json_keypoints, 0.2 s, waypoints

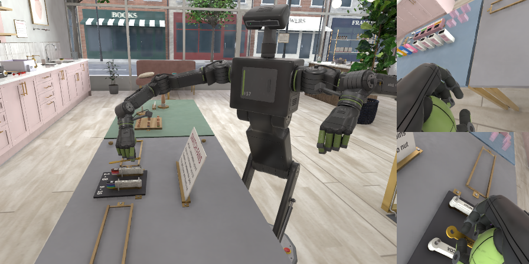R 543 -329 82, -8 8 -99, 73 69 0, 1, tips 17 34 106, 18 57 108, 7 44 67, -10 42 60, -22 40 54. L 430 371 265, 1 0 -100, -98 20 0, 8, tips 17 -30 107, 18 -64 108, 7 -43 74, -10 -40 66, -22 -39 60. Base. Camera 1218 489 561, -77 -56 -32, -59 81 2
{"right": {"points": [552.8, -339.4, 201.4, 535.3, -336.8, 82.3, 550.9, -322.0, 82.2], "thumb": [17.3, 34.2, 106.2], "index": [18.4, 57.1, 107.8], "middle": [6.7, 44.2, 66.6], "ring": [-9.7, 41.6, 59.5], "little": [-21.6, 40.2, 54.2]}, "left": {"points": [429.7, 371.0, 385.2, 416.4, 374.1, 265.1, 444.3, 368.5, 265.3], "thumb": [17.2, -30.0, 106.5], "index": [17.6, -63.7, 108.0], "middle": [6.7, -43.2, 73.5], "ring": [-10.1, -40.3, 66.2], "little": [-21.6, -39.1, 59.8]}, "base": [0.0, 0.0, 0.000]}

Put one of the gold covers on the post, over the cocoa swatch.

{"right": {"points": [550.6, -340.4, 201.5, 534.2, -337.4, 82.2, 548.7, -323.7, 82.3], "thumb": [17.4, 37.1, 105.0], "index": [18.4, 55.2, 106.2], "middle": [6.7, 44.4, 66.7], "ring": [-9.9, 40.9, 59.2], "little": [-20.4, 39.6, 54.9]}, "left": {"points": [428.6, 370.7, 385.8, 415.9, 373.8, 265.7, 443.1, 368.3, 265.9], "thumb": [17.2, -30.1, 106.7], "index": [17.5, -63.6, 107.9], "middle": [6.6, -43.6, 73.2], "ring": [-10.1, -40.4, 66.2], "little": [-21.0, -39.6, 59.3]}, "base": [-0.7, -0.5, -0.001]}
